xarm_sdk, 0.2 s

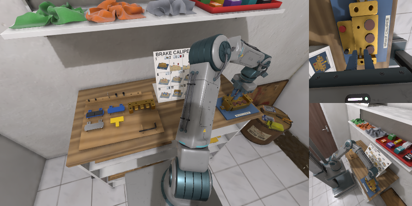R 377 -450 84, 0 0 -100, -100 1 0, 15. Base. Head -15 49. Camera -1 129 611, 64 -17 -75, -26 -96 0
arm.set_servo_cartesian([376.5, -450.0, 83.8, 179.9, 0.3, -90.4])
arm.set_gripper_position(119)
base.move(0.0, 0.0, 0.0)
head.move(-15.2, 48.6)

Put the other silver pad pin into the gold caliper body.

arm.set_servo_cartesian([376.6, -450.0, 88.7, 179.8, 0.3, -90.4])
base.move(0.1, 0.1, 0.0)
head.move(-15.1, 48.6)
